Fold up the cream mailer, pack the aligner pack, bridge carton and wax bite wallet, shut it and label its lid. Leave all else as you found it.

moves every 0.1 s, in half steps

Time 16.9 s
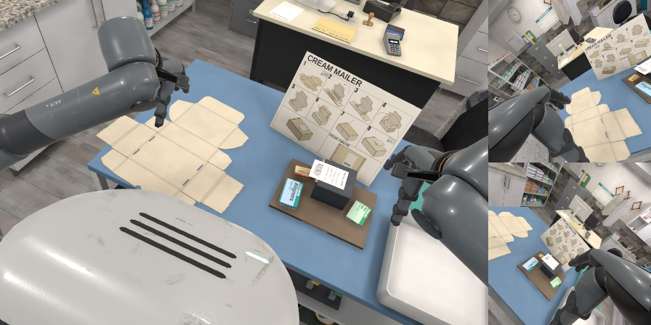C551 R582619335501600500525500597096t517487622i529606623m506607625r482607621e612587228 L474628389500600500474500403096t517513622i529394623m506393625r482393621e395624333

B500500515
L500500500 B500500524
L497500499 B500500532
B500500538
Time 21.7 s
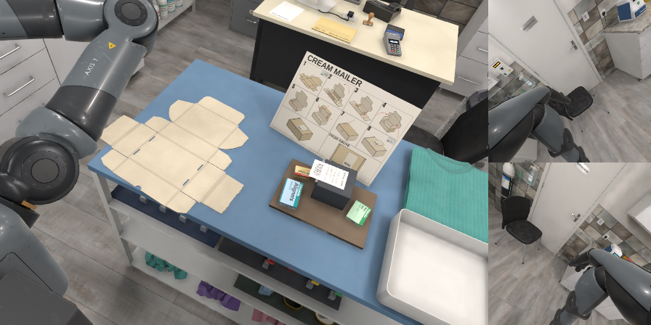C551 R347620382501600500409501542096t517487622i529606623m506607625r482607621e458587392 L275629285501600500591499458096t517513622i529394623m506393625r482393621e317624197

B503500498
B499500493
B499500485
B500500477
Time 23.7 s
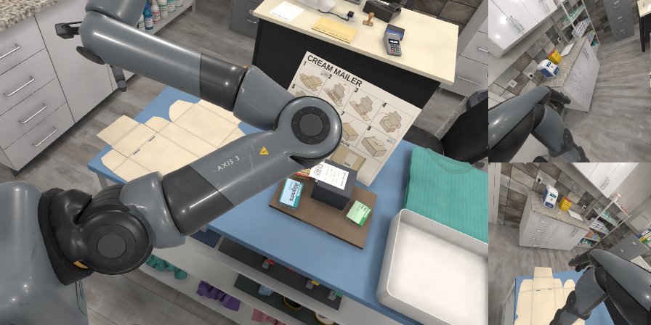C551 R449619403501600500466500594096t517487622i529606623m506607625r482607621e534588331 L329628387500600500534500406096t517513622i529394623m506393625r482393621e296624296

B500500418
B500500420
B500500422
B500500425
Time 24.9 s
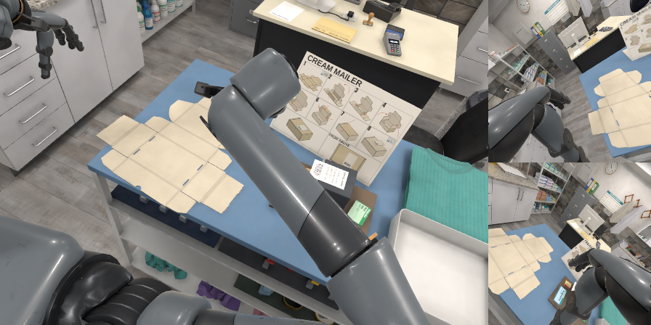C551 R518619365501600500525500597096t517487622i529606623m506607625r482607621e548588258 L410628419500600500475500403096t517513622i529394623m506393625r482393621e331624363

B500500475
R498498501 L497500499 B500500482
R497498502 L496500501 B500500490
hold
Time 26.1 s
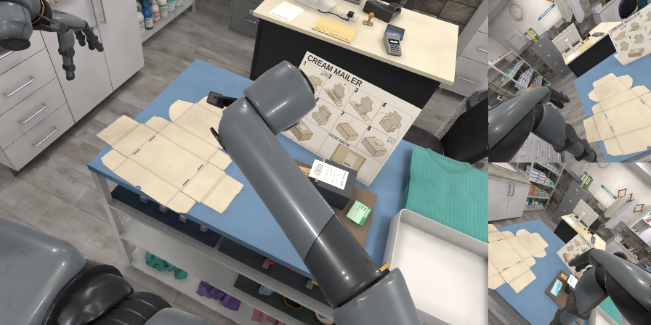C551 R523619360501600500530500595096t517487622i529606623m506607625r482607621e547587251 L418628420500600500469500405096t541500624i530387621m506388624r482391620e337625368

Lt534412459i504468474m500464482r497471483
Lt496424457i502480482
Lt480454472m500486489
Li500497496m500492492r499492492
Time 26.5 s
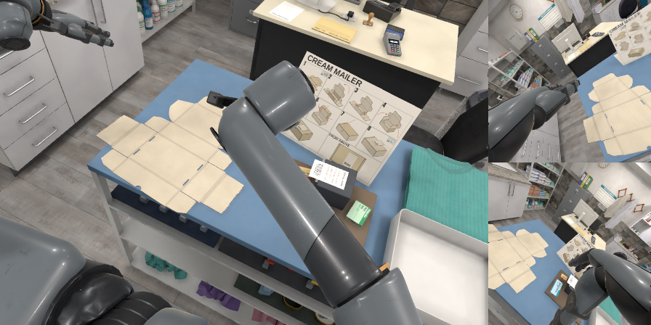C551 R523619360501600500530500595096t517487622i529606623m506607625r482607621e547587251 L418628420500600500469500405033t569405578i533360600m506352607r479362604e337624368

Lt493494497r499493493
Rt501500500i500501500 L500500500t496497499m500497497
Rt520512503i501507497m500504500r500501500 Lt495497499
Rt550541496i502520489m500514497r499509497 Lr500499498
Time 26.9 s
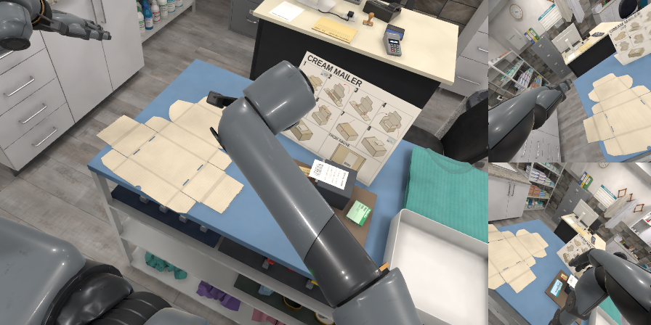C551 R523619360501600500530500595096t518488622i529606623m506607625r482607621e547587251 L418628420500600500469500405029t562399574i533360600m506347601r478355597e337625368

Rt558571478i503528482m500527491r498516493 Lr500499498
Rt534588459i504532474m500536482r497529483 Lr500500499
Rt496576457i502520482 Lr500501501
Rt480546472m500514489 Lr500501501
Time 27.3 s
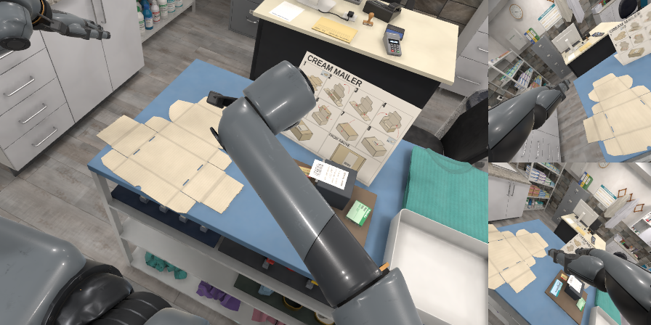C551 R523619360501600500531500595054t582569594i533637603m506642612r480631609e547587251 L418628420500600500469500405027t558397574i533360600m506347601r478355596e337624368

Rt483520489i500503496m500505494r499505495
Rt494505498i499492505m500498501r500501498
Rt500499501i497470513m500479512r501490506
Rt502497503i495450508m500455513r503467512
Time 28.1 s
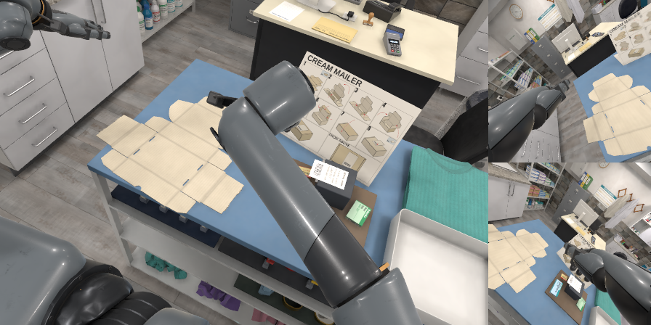C551 R523619360501600500530500595000t567595579i527583606m506589613r484583608e547587251 L418628420500600500469500405027t558397574i533360600m506347601r478356597e337625368

hold
hold
R506500498
R518504498502504499500
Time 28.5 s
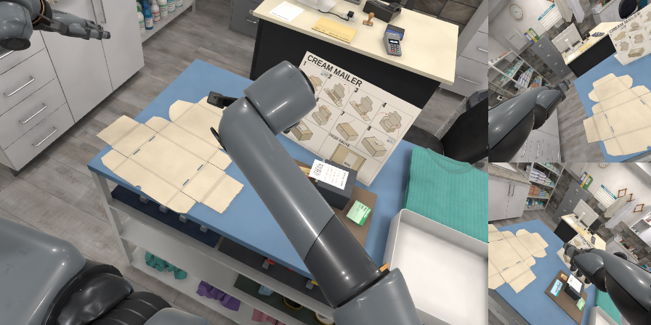C551 R524619360501600500530500595000t567595579i527581605m506585611r484579606e547588251 L418628420500600500469500405027t558397574i533360600m506347601r478356597e337625368

R534508494502508499500
R548514490502510499500
R562520485503512498500e505542478
R574530482503514498500e505554475
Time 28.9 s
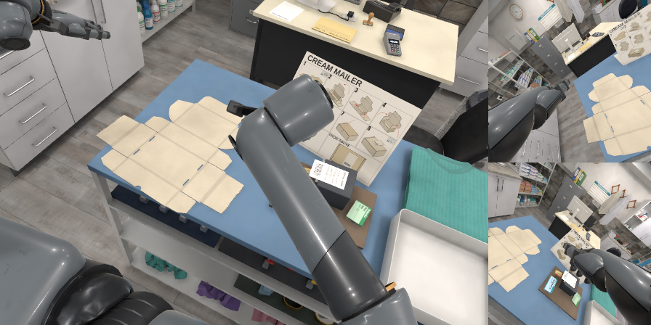C551 R532621358502600501536498593000t567595579i527581605m506585611r484579606e548594247 L418628420500600500469500405027t558397574i533360600m506347601r478356597e337625368

R581540478502516499500e502558474
R582556475499516498500e501566476
R576570474499514498500e498582479
R564584474498514501500e493592483
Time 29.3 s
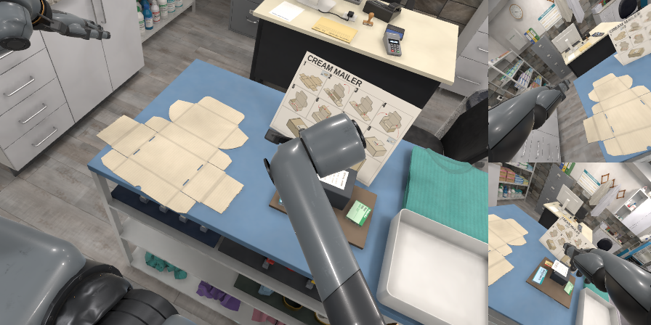C551 R550632353503600502547497588000t567595579i527581605m506585611r484579606e548609242 L418628420500600500469500405027t558397574i533360600m506347601r478356597e337624367

R548600478495512503500e490598492
R527612487493508504500e485604503
R506620498493502504500e477614513
R482624512493496504500e469614523 L498500501
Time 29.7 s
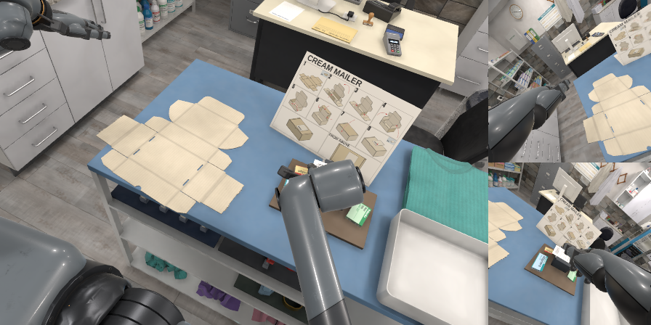C551 R559655349500600498554502584000t567595579i527581605m506585611r484579606e544632242 L418628419500600500469500405027t558397574i533360600m506347601r478356597e337624368

R460626526494494502500e463614534
R447618542494492499500e456610546
R439608552497490495500e445604555
R435594562499488491500e439594560
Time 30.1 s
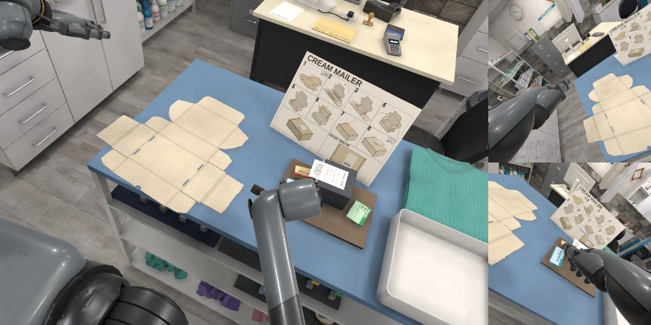C551 R549684357500600492548507587000t567595580i527581605m506585611r484579606e535656252 L418628420500600500469500405027t558397574i533360600m506347601r478356597e337624367

R431582567501486487500e434584563
R428568569501486483500e431572562
R423554568501486480500e430560561
R417538567503484479500e430548558
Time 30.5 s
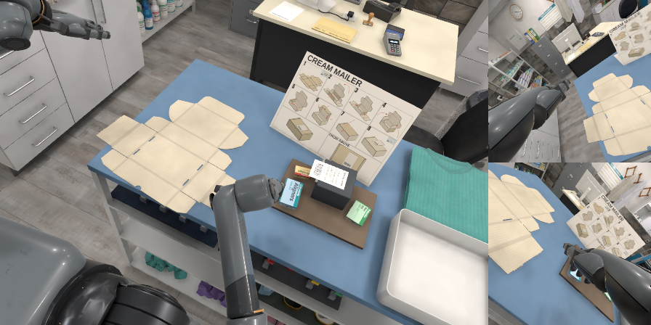C551 R533700372512599493539502592000t567595580i527581605m506585611r484579606e520673266 L418628420500600500469500405027t558397574i533360600m506347601r478356597e337624368

R415524563503482479500e433538554
R416512558503482479500e439528550
R417504552504484481500e447520542 L502500499
R426496544505486482500e454514535
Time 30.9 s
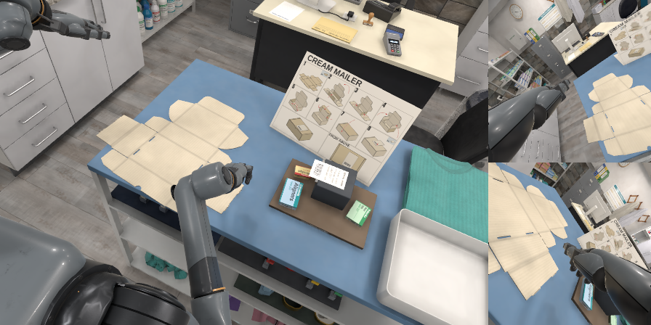C551 R515703386529596497526495596000t567595580i527581605m506585611r484579606e506679278 L418628420500600500469500405027t558397574i533360600m506347601r478356597e337625368

R437492535505486485500e461508528
R450492526503490491500e471506522
R468494517503494493500e483504514
R486496507e492502506
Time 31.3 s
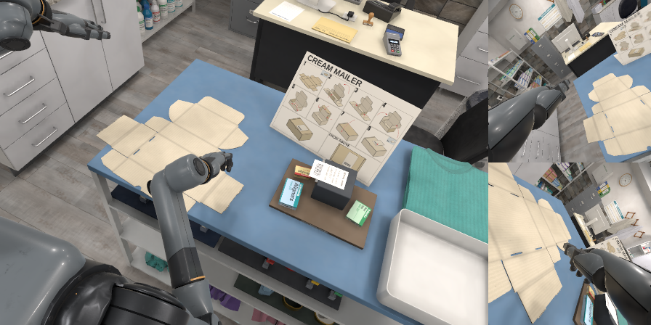C551 R504702392537593502518491598000t567595580i527581605m506585611r484579606e499681283 L418628420500600500469500405027t558397574i533360600m506347601r478356597e337625368

hold
R500500500 L499500498
hold
hold
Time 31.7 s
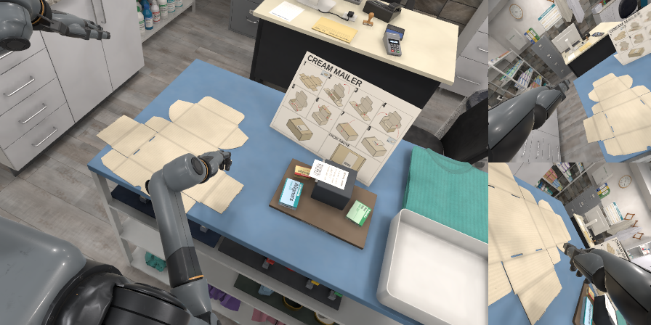C551 R503702392537593502518490598000t567595580i527581605m506585611r484579606e499681283 L418628419500600500469500405027t558397574i533360600m506347601r478356597e336625367

R520506534500498500500 L502540518501500502500
R542512568 L506580534503500505500
R550518582 L507598543502500506500
R546524577 L505598544502500506500
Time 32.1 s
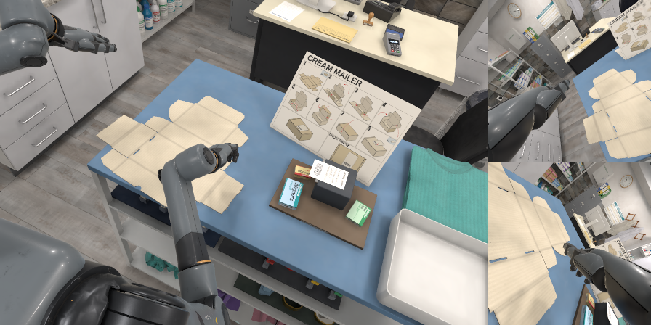C551 R510704404537593502517491598000t567595580i527581605m506585611r484579606e501678293 L419642425497600501469500405027t558397574i533360600m506347601r478356597e337629366

R536538558 L504596538503500505500
R524554537 L504594536503502505500
R512574518503498501500 L504594536503502505500
R504582507 L505594537506500506500
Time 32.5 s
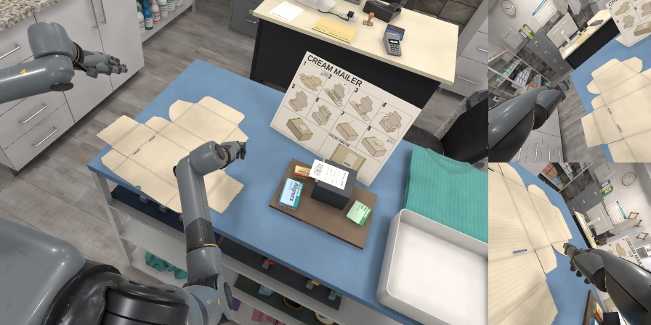C551 R516715413537593502517491598000t567595580i527581605m506585611r484579606e501675300 L419663434492600503468500405027t558397574i533360600m506347601r478356597e339636365

R500556500 L506598539504500507500
R499522498 L505598540503500505500e522526500
L504594538505500504500
L504592538505500504500
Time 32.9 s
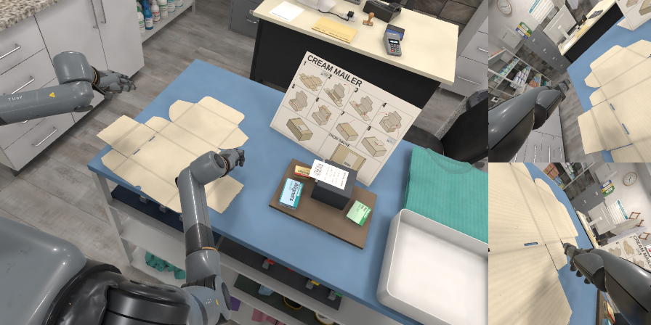C551 R516723414537593503517490598000t567595580i527581605m506585611r484579606e500676299 L420685443487599505468501405027t558397574i533360600m506347601r478356597e344643365

R500498500 L505594537503500505500
L505596537503500505500
L507598532505500504500
L503598522504500502500
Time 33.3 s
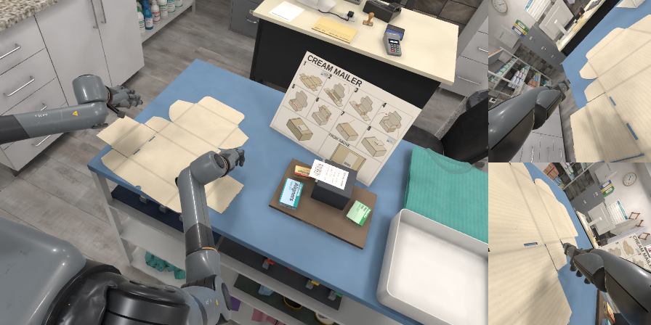C551 R516723414537593503517490598000t567595580i527581605m506585611r484579606e500676299 L421706450483598507468501405027t558397574i533360600m506347601r478356597e353649365

L501600512e533526492
L501594504
L500558500
L500520500
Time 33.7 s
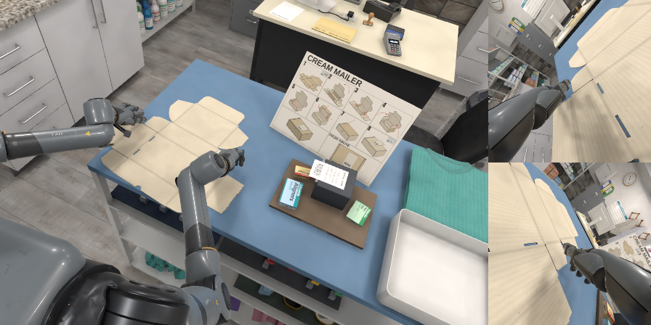C551 R516723414537593503517490598000t567595580i527581605m506585611r484579606e500676299 L421725452483598507467501405027t558397574i533360600m506347602r478356597e360655363

hold
hold
R502514496500502500500 L503514498
R504528495 L506528498500502500500
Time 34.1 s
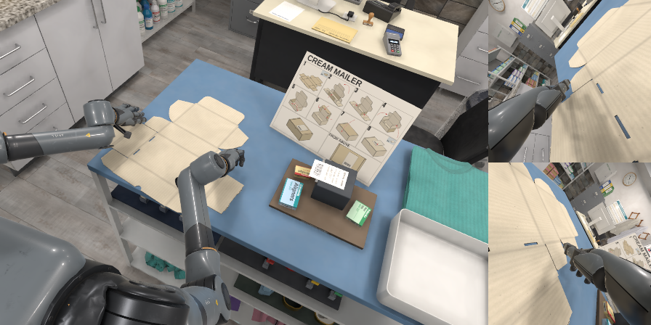C551 R516723414537593503517490598000t567595580i527581605m506585611r484579606e500676299 L421725452483598508468502405027t558397574i533360600m506347602r478356597e360655363

R504530495 L506528498
R502524499 L502522499
R499520498 L501520497
R498516497 L498518497
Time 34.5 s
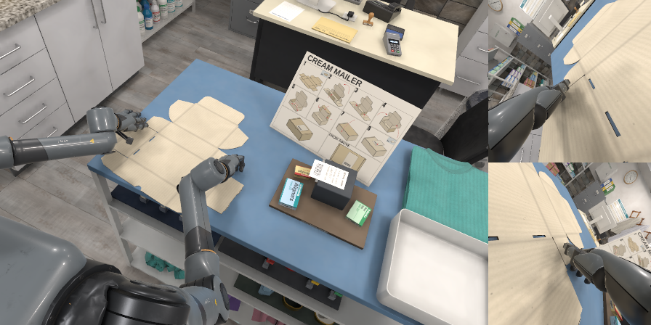C551 R517730413537593503517490598000t567595580i527581605m506585611r484579606e499676299 L422732451483598508467501406027t558397574i533360600m506347602r478356597e363657362

R493510490 L493510490
R488508479498502501500 L490504478i500498497
R492508467494504502500i500499501 L489498462493500504500i500498497
R501506458489506502500 L492492445488500510500
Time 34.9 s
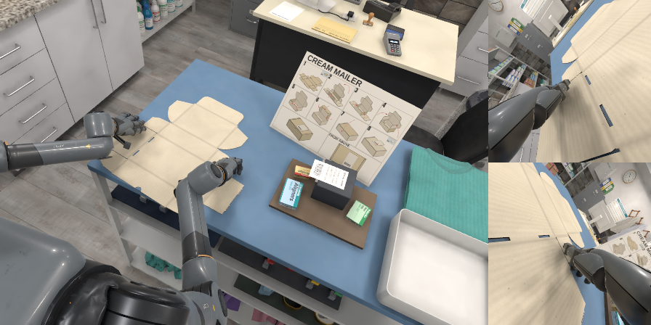C551 R515730409536593502519490598000t567595580i527582604m506585611r484579606e499677296 L421732446482598507467501406028t558397574i533358598m506347601r478356597e359658360

R508506454488506501500 L495488438484500513500e474492498
R510506453491506501500i500498501 L500488438483500511500i500499497e478492500
R511506452494506502500e510508465 L502488438484500513500i500499497e484494498
R511508452496504501500i500498502 L501488440484500513500i500499497
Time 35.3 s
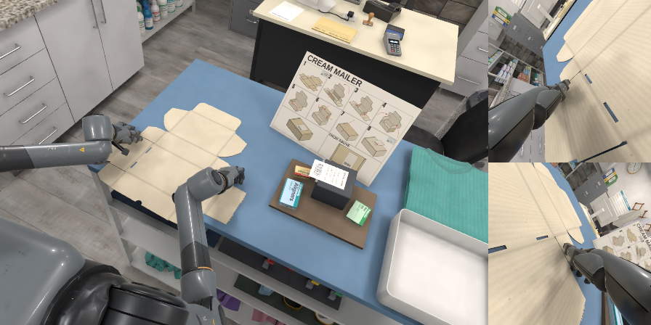C551 R517729400535593497523495597000t567595580i527581604m506585611r484579606e500679289 L420729433474597497468489406029t558397574i533357597m506347601r478356597e354657359

R510508453496504501500 L500488442484500513500i500499496
R507508452496504501500 L499488441483500511500
R507508452497504499500 L499488441485502510500
R510510453497506499500i500500501 L499490443489502509500i500501499
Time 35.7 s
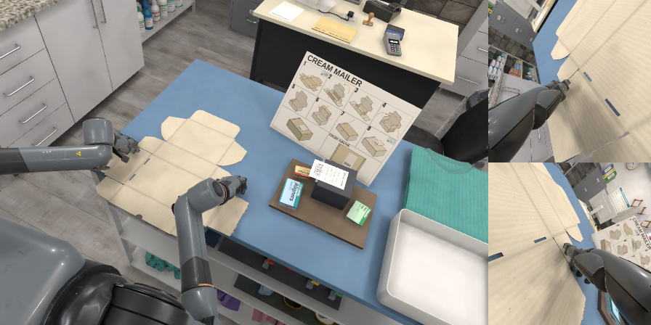C551 R518729390535594496525495597000t567595580i527580605m506585611r484579606e500681280 L419726419467594487469477408029t558397574i534356593m506346601r478356597e351657357

R510510453 L499496443494502506500i500500499
R506510455496504501500 L495500446497504502500m500501501
R505508471 L497500466i500500501
R504504488 L499496491i500501502
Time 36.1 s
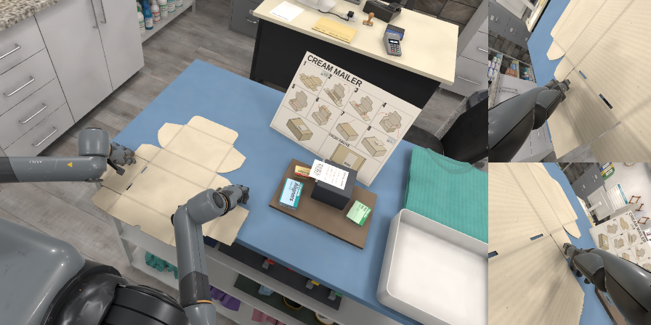C551 R519729383535594495528495596000t567595580i527581605m506585611r484579606e500681273 L418725409465593486468474409029t558397574i534356592m506346600r478356597e347658354

R509480503 L501472512i500502504
R515456509 L502450521i500502504e496478519
R510460508 L502460513
Ri500500499
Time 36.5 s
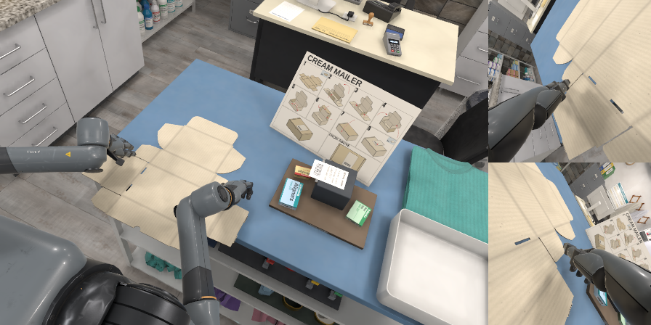C551 R521723384535594493528497596000t567595580i527581606m506585611r484579606e501681274 L419718411465592486468474409028t558397574i533358596m506347602r478356597e346655357

Li500499500
hold
R501498502500504500500 L502496499
R498486508502518511500 L501474490501504494500
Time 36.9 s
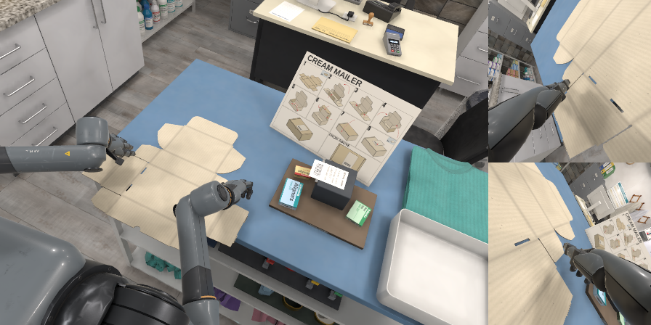C551 R521723384535593493529497596000t567595580i527581605m506585611r484579606e501681275 L419718411465592485468473409029t558397574i533357596m506347602r478356597e346655357

R493470514507534522500 L503454476503508491500
R489462517509542525500e477502537 L512468449504510488500
R492464517508544526500e498496537 L523496425501510487500
R496466519508544526500e515490538 L530508418502508489500
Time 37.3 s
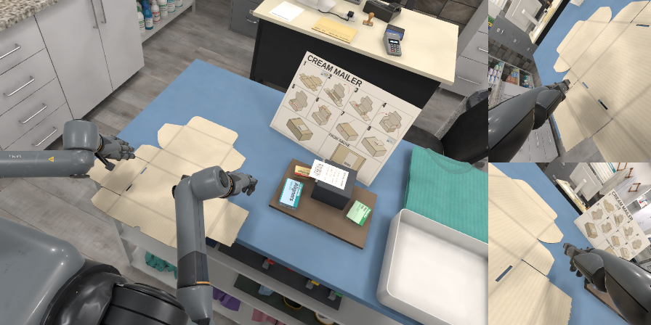C551 R519717387518598491553498585000t567595580i527581605m506585611r484579606e497681282 L421711403471595490460478411029t558397574i533357596m506347602r478356597e340655353

R503470522508544526500e509490539 L533510416502508489500
R506474527508542526500e509490542 L536510416501510487500
R505478530509542525500e518486541 L533510416503510486500
R508482533509544525500e516484542 L530510415504510488500
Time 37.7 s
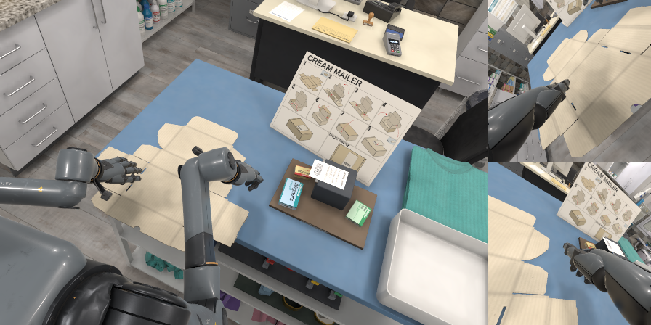C551 R518710392495600496577507563000t567595580i527581605m506585611r484579606e500678291 L429713385480598493452484414028t558397574i533357596m506347602r478356597e338659346

R510486537508542526500e513482544 L531510417502510489500
R514490539508542526500e510480544 L533510419501510487500
R518492541509542525500e510480541 L533510419501508487500
R519494540509542525500e509480539 L531510417501508487500
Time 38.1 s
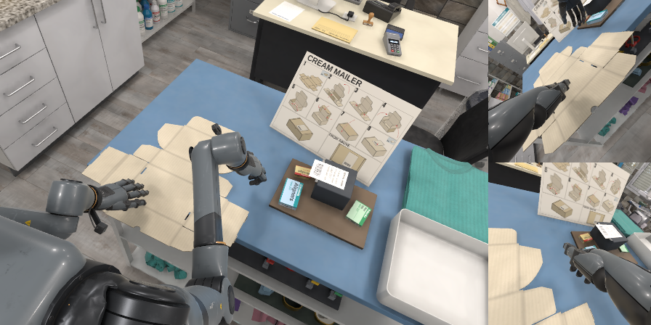C551 R521707402474596509592522532000t567595580i527581605m506585611r484579606e503674301 L437716364490599497444492417028t558397574i533357596m506347602r478356597e338664338

R520492537509544525500e504480538 L533512419502510489500
R520492534509544525500e509478535 L532516421502510489500
R520494534509542525500e508478533 L532524429502508489500
R525496534509542525500e505480533 L529548450502506492500
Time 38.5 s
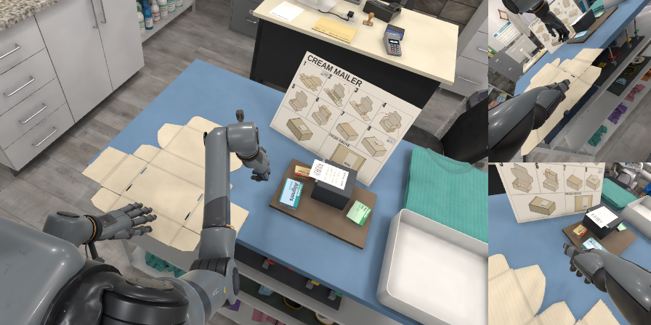C551 R525706411462588527592539503000t567595580i527581605m506585611r484579606e504669309 L445719347498600500438499421028t558397574i533357596m506347602r478356597e340669331

R524496532508542526500e512478528 L525564472
R525498531508544526500e508480526 L512546490
R529498529509544525500e498482526 L503516498
R527498526509542525500e500482522
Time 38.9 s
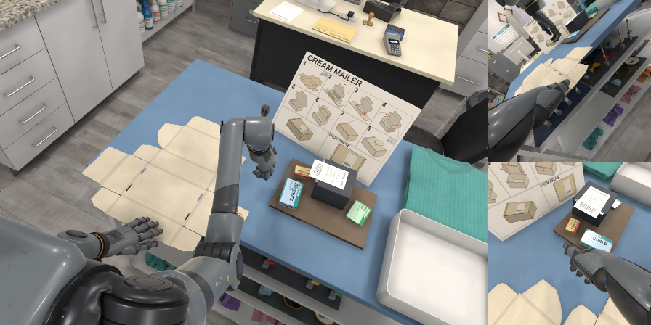C551 R531705418457577546578558477000t567595580i527581605m506585611r484579606e505665315 L448728343500600500437500422028t558397574i533357596m506347602r478356597e343672329

R521500524508540523500e509480518
R507514524504524514500e507484517 L500510500
R489530524502508503500e495488518 L500522500
R482536527e490488518 L500526500
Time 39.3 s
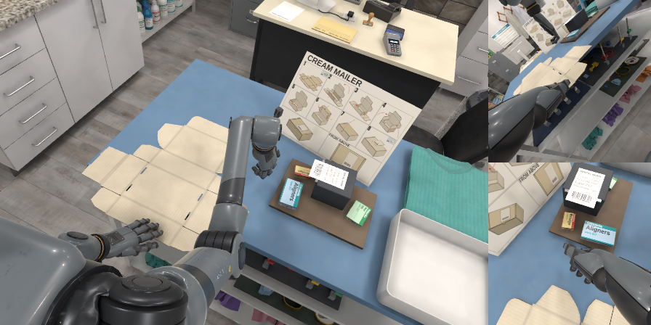C551 R533707423458570557566567466000t567595580i527581605m506585611r484579606e506661319 L448730343500600500437500422028t558397574i533357596m506347602r478356597e343672329

R479536526e494486520 L498526501
R479536523e499484520 L498528501
R483534521e495482522 L500526500
R492520513 L500516500
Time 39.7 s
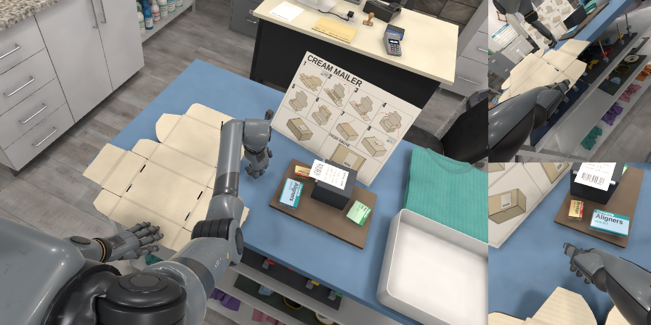C551 R529716430459570558566567466000t567595580i527581605m506585611r484579606e504657324 L448736343500600501437500422029t558397574i533357596m506347601r478356597e344673328

R496506505
hold
hold
hold
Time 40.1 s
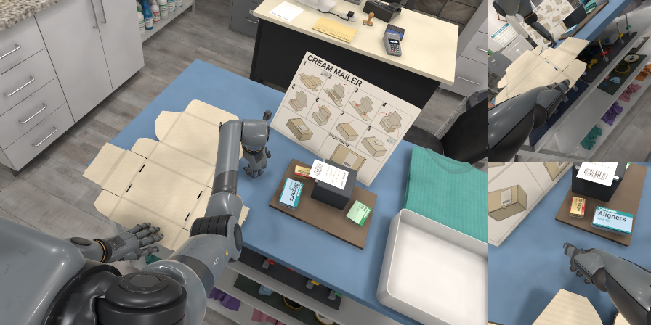C551 R528717430459570558566567466000t567595580i527581605m506585611r484579606e504657325 L448737343500600501437501422029t558397574i533357596m506347601r478356597e344673328

hold
R478500510 Lm500501502
R454500521 L500500500
R446498526
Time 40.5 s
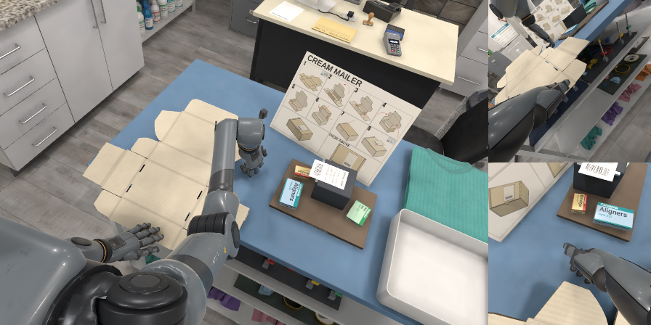C551 R523717432459570558566567466000t567595580i527581605m506585611r484579606e502656326 L448737343500600501437500422029t558397574i533357596m506347601r478356597e344673328

R451496523 L500498500
R469484515 L500482500
R491474508 L500466500
R499480503 L502460499
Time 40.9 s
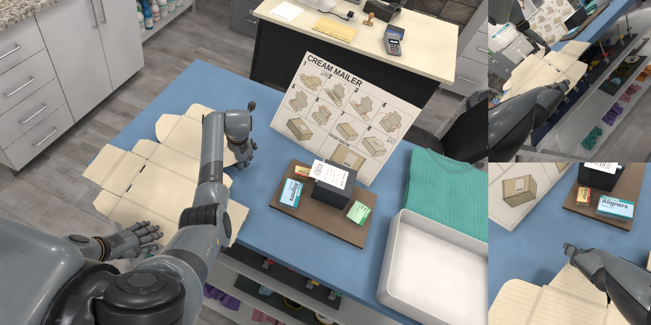C551 R516714436459570558566567466000t567595580i527581605m506585611r484579606e498654329 L448733343500600500437500422028t558397574i533357596m506347602r478356597e343672328

R502492499 L504464502m500498497
L521480524507498496500
L540498550512498490500e528508520
L550504561514498488500m500498498e535508525
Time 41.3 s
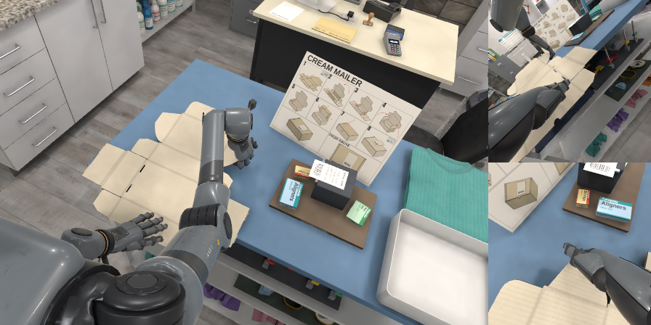C551 R516713436459570558566567466000t567595580i527581605m506585611r484579606e499655329 L452729349504600505438506422028t558397574i533357596m506348603r478356597e346673330

L551506560514498488500m500499498e538508518
L551506560516496487500m500498498e539508515
L549508559514496488500
L543522546511498491500m500501500
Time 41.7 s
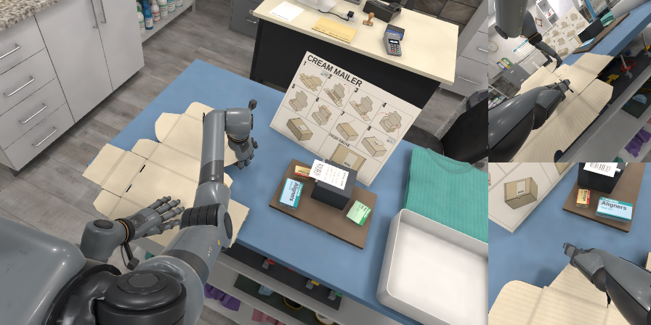C551 R517713436459570558566567466000t567595580i527581605m506585611r484579606e499654329 L464730363511598516441519422029t558397574i533357596m506346601r478356597e355675334

L535536535507500493500m500501500
L519538518505500497500m500501500
L506532506
L499532498
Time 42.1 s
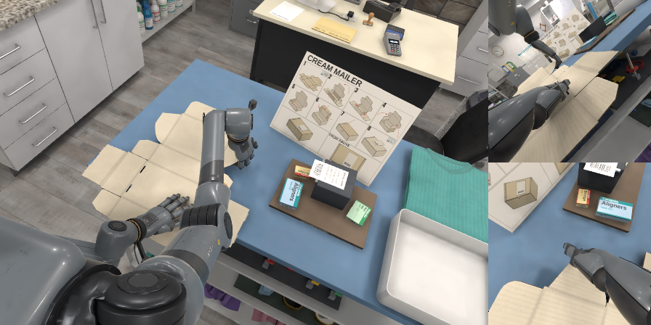C551 R517713436459570558566567466000t567595580i527581605m506585611r484579606e499654329 L469737368514597520442524423029t558397574i533357596m506346599r478356597e360676334

L499532498m500501502
L497528499r500501502
R501502502498500501500 Lr500502503
Rr500498499 L497516499i500504504m500504506
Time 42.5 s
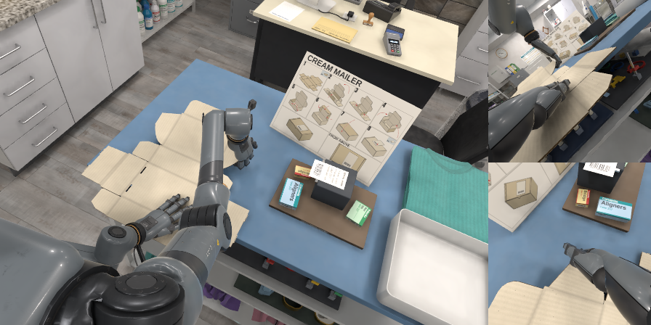C551 R516713436459570558566567466000t567595580i527581605m506585611r484580606e499654329 L469740367517596523442528423033t558397574i534354593m506342595r478352592e361677332

R503500501 Lm500505507r500504505
R502494499 Li499505505m500508509r501505506
R493468486494492499500e519510485 Li499504504m500509511r501505507
R480440470490484499500r500498499e538514475 L497516499m500509511r501506507
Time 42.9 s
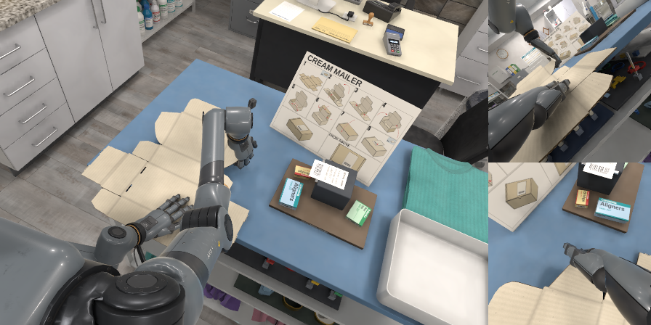C551 R516710435457571556567566467000t567595580i527581605m506585611r484580606e500656327 L469740368517596523442529423031t558397574i534356594m506343596r478353594e361677332

R472434458488478501500e536514471 Li500502503r501507508
R468438452487474502500e530512476 Li500502503m500510512
R464446445485472503500r500498499e523512477 Li500503504m500511512
R459456438483470504500e516514477 Li499504505
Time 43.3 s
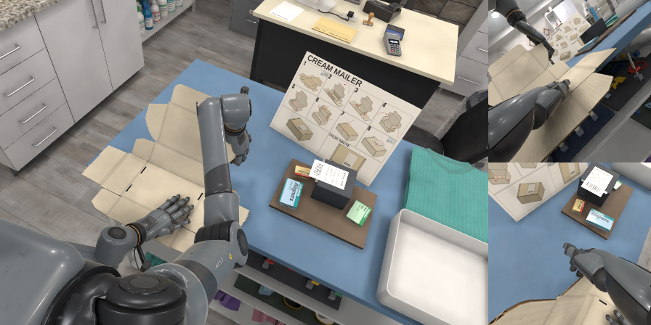C551 R509697425450575543572564472000t567595580i527581605m506585611r484579605e507659321 L469739368517596524443529424031t558397574i534356594m506344598r478354595e361677332

R458470432483470504500e508518473 Li499504506r501507507
R455482429486474504500r500497499e503524469 Li499505506m500511511r501507507
R455494424486476504500e500528464
R457504423487478506500r500498500e498530461 L495518496490500507500i500503504m500510510r501506507
